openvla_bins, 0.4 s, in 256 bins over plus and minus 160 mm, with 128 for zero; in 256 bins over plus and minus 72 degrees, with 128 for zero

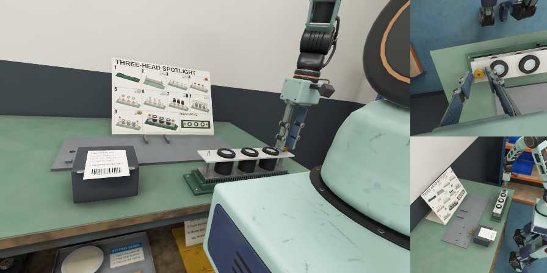R 244 17 605, -14 93 32, -86 5 -51, 37. Base. Camera 291, 15 -93 -33

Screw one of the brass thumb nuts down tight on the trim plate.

128 128 128 140 49 101 68 128 128 128
